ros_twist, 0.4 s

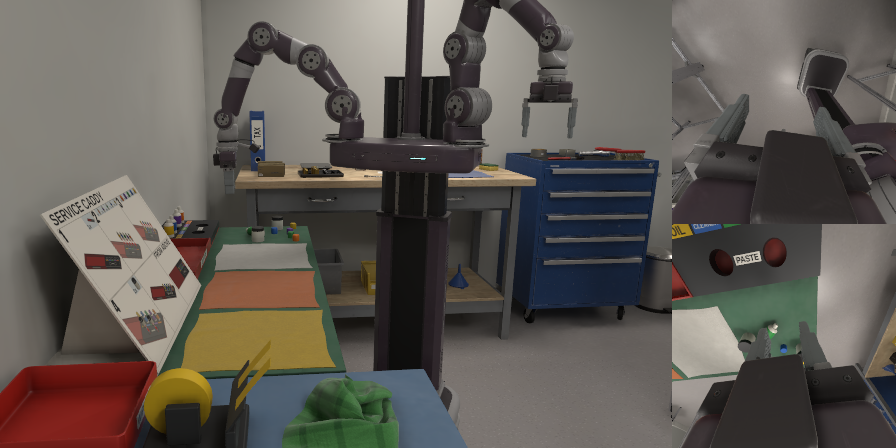R 162 -539 146, -1 2 -100, -87 -49 -1, 42. L 201 403 355, 0 1 -100, -1 -100 -1, 94. Base. Camera 1664 392 431, -91 -34 -22, -35 94 1

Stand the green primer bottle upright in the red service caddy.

right_twist: {linear: {x: 0.001, y: 0.061, z: -0.024}, angular: {x: 0.34, y: 0.02, z: -0.59}}
right_gripper: {position: 0.045}
left_twist: {linear: {x: 0.000, y: -0.001, z: 0.000}, angular: {x: 0.00, y: 0.00, z: 0.00}}
left_gripper: {position: 0.094}
cmd_vel: {linear: {x: 0.000, y: 0.000}, angular: {z: 0.000}}
